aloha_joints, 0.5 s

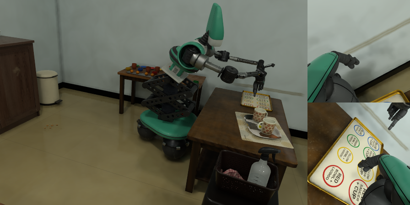R joints 102 8 -78 65 90 -58 -41, 642 124 595, 7 0 -100, 2 100 0, 96, tips 15 -11 123, 23 105 125, 6 104 126, -10 39 71, -21 38 68. L joints 91 54 -60 64 32 -79 105, 723 542 598, 28 1 -96, -2 -100 -2, 96, tips 15 12 123, 24 -106 124, 7 -106 126, -10 -40 67, -22 -39 60. Torso joints 14. Base. Camera 489 -1860 1183, -31 87 -38, 93 36 8
[1.581, 0.944, -1.047, 1.122, 0.566, -1.373, 1.833, 1.00, 0.015, 0.012, 0.123, 0.024, -0.106, 0.124, 0.007, -0.106, 0.126, -0.010, -0.040, 0.067, -0.022, -0.039, 0.060, 1.780, 0.141, -1.369, 1.133, 1.572, -1.014, -0.708, 1.00, 0.015, -0.011, 0.123, 0.023, 0.105, 0.125, 0.006, 0.104, 0.126, -0.010, 0.039, 0.071, -0.021, 0.038, 0.068, 0.014, 0.000, 0.000, 0.000]

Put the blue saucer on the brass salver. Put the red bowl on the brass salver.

[1.584, 0.972, -1.041, 1.181, 0.576, -1.382, 1.796, 1.00, 0.015, 0.012, 0.123, 0.023, -0.105, 0.124, 0.006, -0.106, 0.126, -0.010, -0.040, 0.067, -0.021, -0.039, 0.061, 1.780, 0.192, -1.380, 1.213, 1.536, -0.998, -0.611, 1.00, 0.015, -0.008, 0.124, 0.024, 0.104, 0.125, 0.006, 0.102, 0.125, -0.010, 0.040, 0.067, -0.021, 0.039, 0.061, 0.014, 0.000, 0.000, 0.000]
